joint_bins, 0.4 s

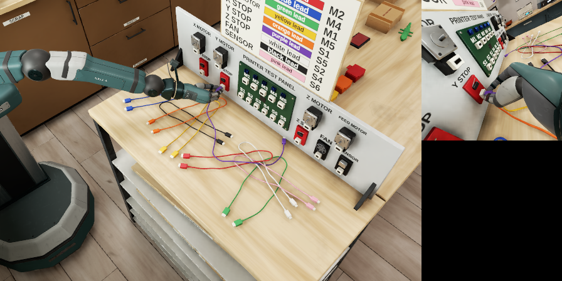R joints -54 79 37 -6 80, 562 748 57, -5 93 -36, 100 3 -7, 0, tips 13 38 124, 16 59 126, 7 44 67. Torso joints 610. Base. Camera 1296 87 1009, -47 40 -78, 66 75 -1

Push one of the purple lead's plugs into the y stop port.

129 127 132 123 125 24 128 123 129 128 133 129 128 127 131 128 128 128 128
